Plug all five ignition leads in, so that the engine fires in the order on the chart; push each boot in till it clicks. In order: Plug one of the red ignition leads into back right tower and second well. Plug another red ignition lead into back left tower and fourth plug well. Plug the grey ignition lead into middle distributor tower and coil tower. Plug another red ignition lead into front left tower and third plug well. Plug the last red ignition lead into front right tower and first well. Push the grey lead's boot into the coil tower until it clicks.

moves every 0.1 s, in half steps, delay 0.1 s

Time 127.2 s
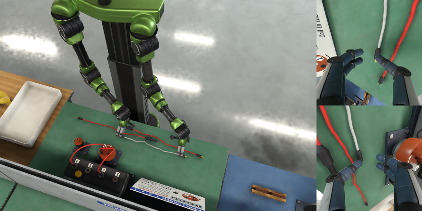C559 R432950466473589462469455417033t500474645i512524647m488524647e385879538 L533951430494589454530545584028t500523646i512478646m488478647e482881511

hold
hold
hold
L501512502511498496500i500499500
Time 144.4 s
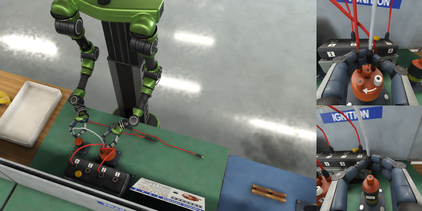C559 R364917449478508403403498522008t500487644i512512646m488512646e380877583 L412924433450511414414504550009t500515644i512488646m488488646e487878542

R503506501502500499500 L502506499502498499500
R503514501503500497500 L502514499504498499500
R503518501 L502518499
R503516501503500497500 L502518499504500499500
R503514501 L502514499
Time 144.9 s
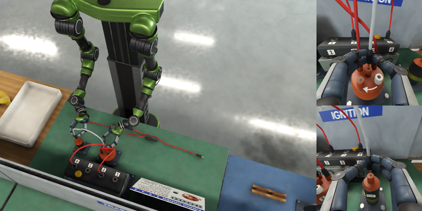C559 R364919449478510403402499522008t500487644i512512646m488512646e380877583 L412926433451513414413503550009t500515644i512488646m488488646e487878541

R503512501 L500512500
R501510502 L500510500
R501510502 L501510502
R500510500 L501512502
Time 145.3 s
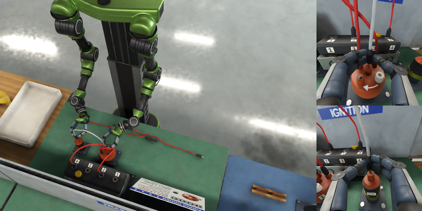C559 R365921449478511403402499522008t500487644i512512646m488512646e379877582 L412929433451514414413503550009t500515644i512488646m488488646e486878541

R500512500 L501512502
hold
hold
Lt500482492i500517492m500515493
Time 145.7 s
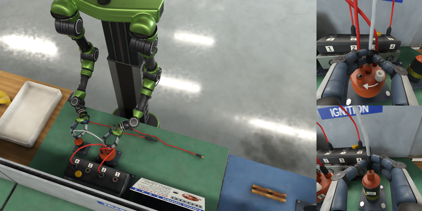C559 R365922449478510403402499522008t500487644i512512646m488513646e379877581 L412930433451514414413503550009t500515644i512488646m488488646e486879540

Lt500480490i500519491m500517492
Lt500477489i500521490m500519491
Lt500476488i500522489m500520490
hold
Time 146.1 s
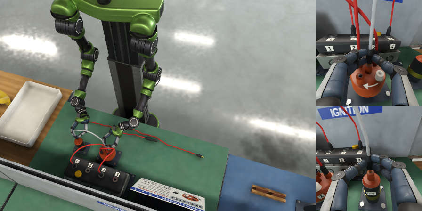C559 R365922449478510403402499522008t500487644i512512646m488513646e379877581 L412930433451514414413503550009t500514644i512488646m488488646e486879540

R500504500
R500494500
R500486500
R501486502
R501490504
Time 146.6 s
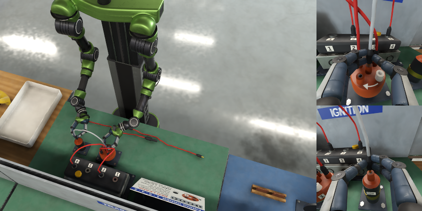C559 R364921449478511403402499522008t500487644i512512646m488512646e379877582 L412930433451514414413503550009t500514644i512488646m488488646e486879540

R501498504
R501504504
R501508502
R500510500
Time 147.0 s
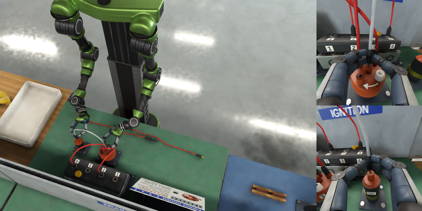C559 R365921450478511403402499522008t500487644i512512646m488512646e379877582 L412930433451514414413503550009t500514644i512488646m488489646e486879540

R500510500
R500510500
R501508502
hold
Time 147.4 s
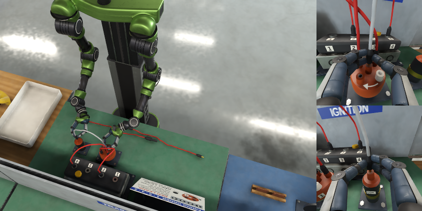C559 R364923450478511403402499522008t500487644i512512646m488513646e379877582 L412930433451514414413503550009t500514644i512488646m488488646e486879540

hold
hold
R502510499 L501512502
R500520500 L501520502
R500526500 L501528502
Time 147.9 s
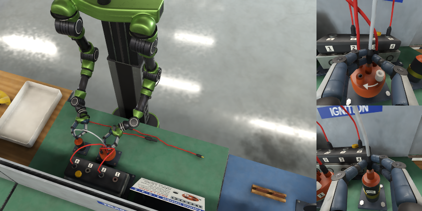C559 R364923450478511403402499522008t500487644i512512646m488513646e379877581 L412930433451514414413503550009t500514644i512488646m488488646e486879540

R500530500 L500530500
R500530500 L502532499
R501534502 L502534499
R501532502t500524487i500480491m500480491
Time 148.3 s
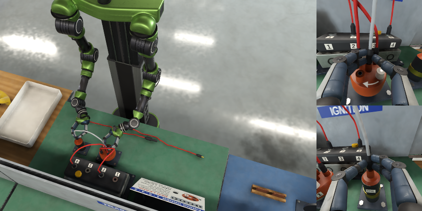C559 R364925450478509403402499522008t500487644i512512646m488513646e379878579 L412933433451512414413503550009t500514644i512488646m488488646e485879538

Lt500475486i500521490
hold
hold
hold
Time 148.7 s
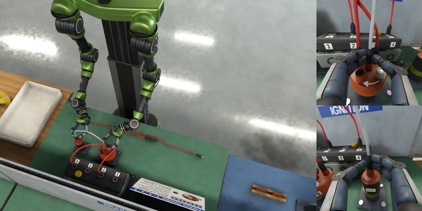C559 R365926450478509403402499522008t500488643i512513646m488513646e378878578 L412933433451511414414503550008t500514644i512487646m488488646e485879537

R501512502 L503514501
R501502502 L503504501
R501498502 L502498499
R501494502 L502494499
hold
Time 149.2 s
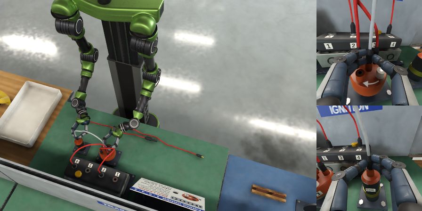C559 R364926450478510403402499522008t500488643i512513646m488513646e379878580 L412933433451513414413503550008t500514644i512487646m488488646e485879538

hold
L501496502
hold
hold
hold
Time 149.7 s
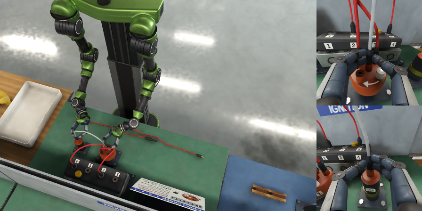C559 R364926450478511403402499522008t500488643i512513646m488513646e379878580 L412933433451514414413503550008t500514644i512487646m488488646e486879539

Rt500513495i500489496m500489496 Lt500487495i500511496m500511496
Rt500499500i500499500m500499500 Lt500499500i500501500m500501500
Rt500499500i500501500m500501500 Lt500501500i500499500m500499500
Rt500498500i500502500m500502500 Lt500502500i500497500m500498500
Rt500497499i500503499m500503499 Lt500503499i500497499m500497499
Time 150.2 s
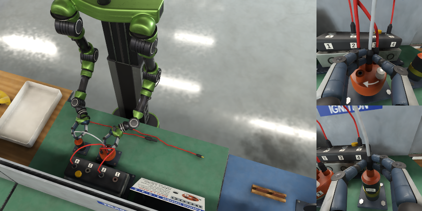C559 R364926450478511403402499522012t500486644i512514647m488514647e379878581 L412933433451514414413503550012t500516644i512486647m488487646e486879539

Rt500494500i500507499m500506499 Lt500506500i500494500m500492500
Rt500493501i500507500m500506500 Lt500507501i500494500
Lt500504501
hold
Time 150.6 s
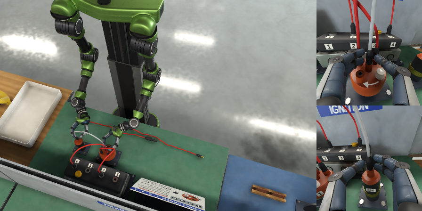C559 R365925450478511403402499522022t500480644i512520646m488520646e379878581 L412932433451514414413503550023t500521644i512481646m488481646e486879539

hold
R505498513501500502500t500499501 L508498512499502498500
R511496537503498503500 L522496533499504498500
R520496557511496509500 L535492539499510492500
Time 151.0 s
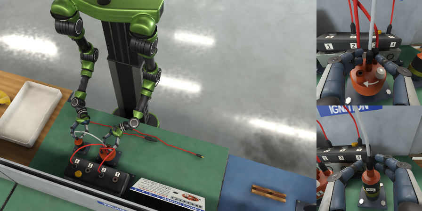C559 R365925450478511403402498522027t500477645i512522646m488521646e379877581 L413932433451514414414504550027t500523645i512479646m488478646e486879539

R530498564522492516500 L545492533500520483500
R541500558531488523500 L555496511501528472500
R548506547534486526500 L561504487503530465500
R552510535537486527500 L571510471504528463500
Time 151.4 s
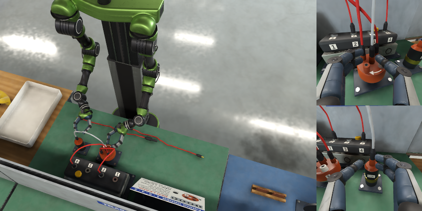C559 R370925460481521404402488516028t500477646i512522646m488521646e381874590 L420931438443519420420512559027t500523645i512479646m488478646e484877545

R556514527538486529500 L580512462505526460500
R561516523540486529500 L594514465505524460500
R565516522538486529500 L608514471505524458500
R569518521537486527500 L623516481505522458500
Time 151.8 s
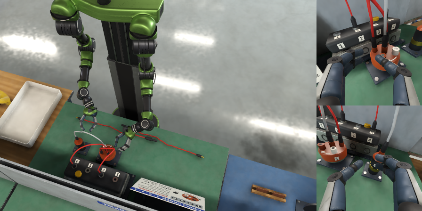C559 R379928465484538409405470504028t500477646i512522646m488521646e374872596 L432933433437533429434526571027t500523645i512479646m488478646e476879541

R571518522537486527500 L633514486505522458500
R571520522537488527500 L639516492505520458500
R570522520537488527500 L642516493503518459500
R572522518534488526500 L642518495501516460500
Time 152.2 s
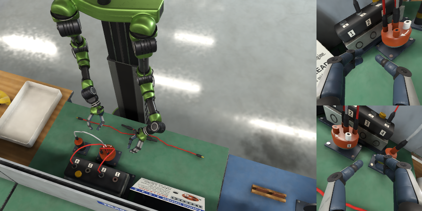C559 R391932468484553417411456489028t500477646i512522646m488521646e363872594 L453936431439549438450537578027t500523645i512479646m488478646e473880533

R572522518534488526500 L642518495501514461500
R572522519534490524500 L644518495501514461500
R574522519534490524500 L644518495500514462500
R574522519534488524500 L643518497499514460500
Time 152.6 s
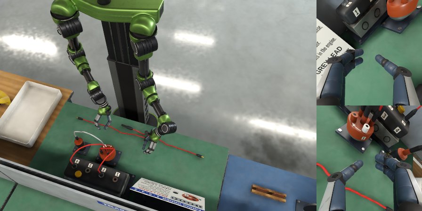C559 R402936471481565427419447474028t500477646i512522646m488521646e357876583 L476940431445561443465546582027t500523645i512479646m488478646e474881525

R575522516534488524500 L643518497499514460500
R574522517534488524500 L641516498499514460500
R574522517534488524500 L641516498499516460500
R574522517536486524500 L641516498498516458500
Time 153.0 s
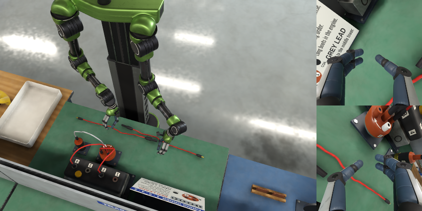C559 R414940474475574438429443460028t500477646i512522646m488521646e360879570 L499943430455571446482552584027t500523645i512479646m488478646e478881517

R574524517536486526500 L641516498498518458500
R574524517539486527500 L641514498500518456500
R574524517539486527500 L641514498500518456500
R574522517539486527500 L639514499499518454500
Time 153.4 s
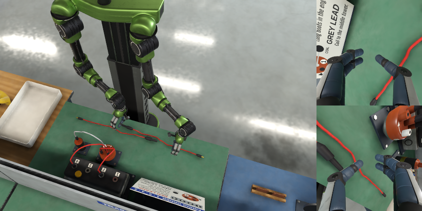C559 R425944477468581451441443443028t500477646i512522646m488521646e370881556 L522946430467580449502554584027t500523645i512479646m488478646e484881510

R574522517539486527500 L637514499501518453500
R572522518539486527500 L635514500501518455500
R572522518536486526500 L637512499502516457500
R565518516533488522500 L627512501502514463500
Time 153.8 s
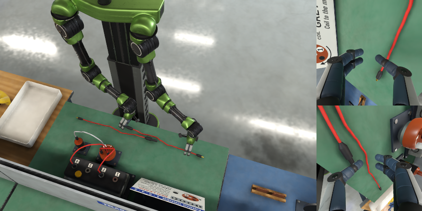C559 R437948479458584466455448427028t500477646i512522646m488521646e385880543 L544949430482586452522551583027t500523645i512479646m488478646e490879505

R556516515525490519500 L608510501502512470500
R540510512517494513500 L576506499501508478500
L542502498
L517500500
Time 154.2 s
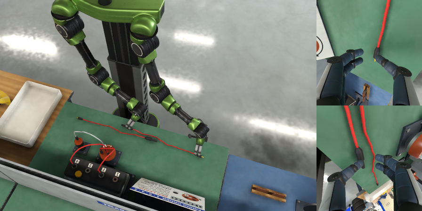C559 R446951481451583475464454419028t500477646i512522646m488521646e399875533 L562951430492589454535545582027t500523645i512479646m488478646e497877500

R499500504502500499500
hold
hold
R497512503511500494500t500497500i500503500m500504500 L499512498511500494500t500501500i500499500m500499500
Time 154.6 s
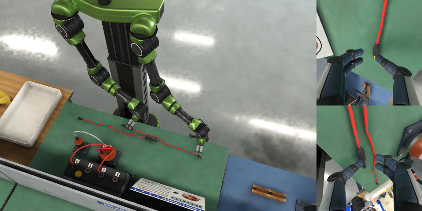C559 R446951482451584476464455418028t500477646i512522646m488521646e401874532 L563951430494589454536545582027t500523645i512479646m488478646e498877499

R495526504521500488500 L501526497521500488500
R493538505531500485500 L499536496531500485500
R492540503535500484500 L497538497535500484500
R492538503535500484500 L496534495535500484500
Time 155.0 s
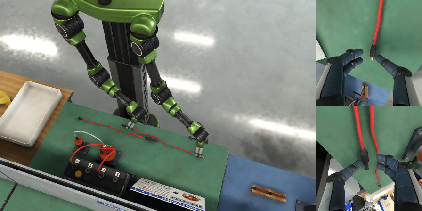C559 R445956483456589488462469413034t500474646i512524647m488525646e402873528 L563956430500594467538531587028t500523645i512478646m488478646e500875494

R494532500533500484500 L497530497535500484500
R496526501523500488500 L497524499525500487500
R499520503514500493500 L499518503
hold
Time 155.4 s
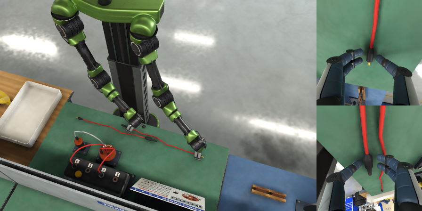C559 R445961482462593501460485409034t500474646i512525647m488525646e404870523 L563961429506598481540515591029t500524645i512478646m488477646e502873488

hold
R499504503 Lt500501501
Rt500497501
hold
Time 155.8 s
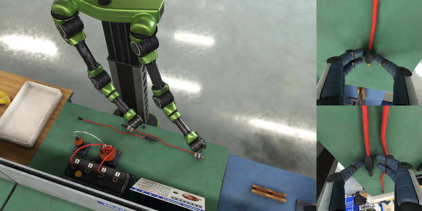C559 R445962483463593503460487409032t500476645i512525647m488525646e405869521 L563961430507598482540513591027t500522645i512478646m488477646e502872487

Rt500496501 Lt500502501
Rt500503501i500495500m500496500 Lt500497501i500504500m500505500
hold
Rt500504500i500495500m500496500 Lt500496500i500504500m500505500
Rt500505500i500495500m500496500 Lt500495500i500504500m500505500
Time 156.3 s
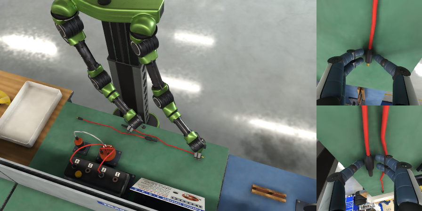C559 R445962483463593503460487409027t500478645i512521647m488522646e405869520 L563961430508598483540513591022t500520646i512481646m488481647e502872486

Rt500505500i500495500m500496500 Lt500495500i500504500m500505500
Rt500504500i500495500m500496500 Lt500496500i500504500m500505500
Rt500499500i500499500m500496500 Lt500496500i500504500m500505500
Ri500500499m500496500 Lt500501500i500505500m500499500
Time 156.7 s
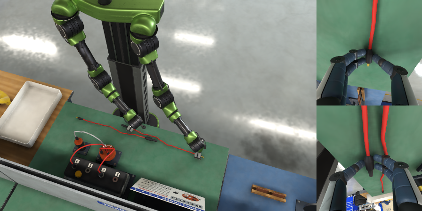C559 R445962483463593503460487409019t500481645i512517647m488518646e405869520 L563962430507598483540513591013t500516645i512485646m488486647e502872486

Rm500496500 Lt500496498i500503499m500504498
Rt500504499i500495499m500498499 Lt500485493i500511495m500513494
Rt500515495i500487496m500490496 Lt500475487i500518491m500521491
Rt500525488i500480492m500482492 Lt500473485i500521490m500522490
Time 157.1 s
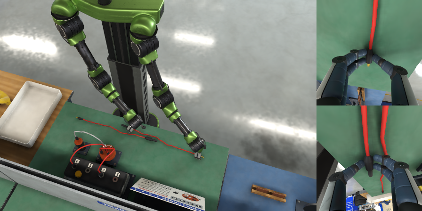C559 R445962483463593503460487409019t500481645i512517646m488516647e405869520 L563962430507598482540513591011t500514645i512486646m488487646e502872486

R497498503496500501500t500527486i500478490m500479491 L499496503497500503500t500474486
R499490503491500503500i500477490 L497490503493500505500m500522490
R503478501482500508500m500479491 L496476506484500508500t500475487
R505460502470500512500t500520491i500481492m500483493 L494458508472500512500
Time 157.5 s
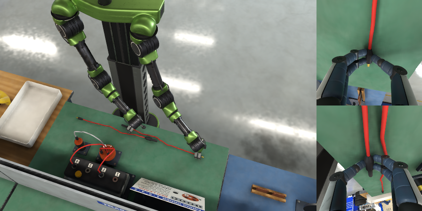C559 R445961482462593501460484410015t500484644i512516646m488515646e404870522 L563961430506598480540516590008t500513644i512487646m488487646e502873488

R508448504462500517500t500517493i500483493m500486494 L493446511461500516500
R510440505458500519500 L491440511456500519500
R510448503463502517500 L491448510462502517500
R505466502476502510500 L494464506
